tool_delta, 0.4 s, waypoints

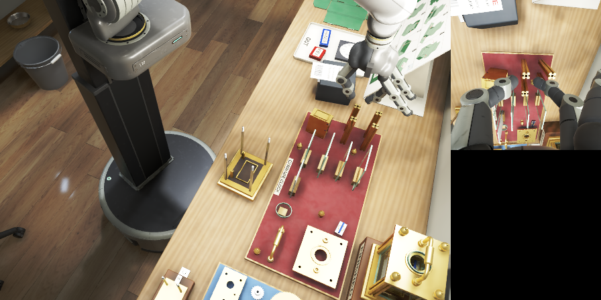R 366 722 667, 8 100 -3, 91 -8 -41, 26, tips 0 -26 176, 30 122 159, 0 24 178, -30 122 159. Base. Camera 885, -1 83 56, 100 1 0

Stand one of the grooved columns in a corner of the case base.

R497501545500500500501t500500500i500503497m500500500r500503497 B500500500
